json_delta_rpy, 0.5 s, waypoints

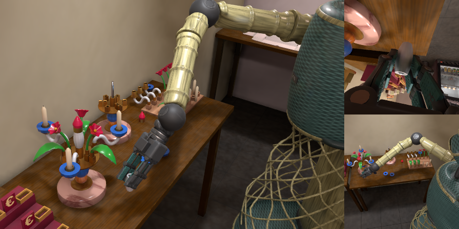R 796 427 121, 52 47 -71, -67 74 0, 28. Base. Camera 726 1263 885, -4 -85 -53, -100 0 8

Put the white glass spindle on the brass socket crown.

{"arm": {"position": {"x": -24.8, "y": -146.8, "z": 137.0}, "rotation": {"roll": -0.2, "pitch": 0.3, "yaw": 0.2}, "grip": 0.00}}
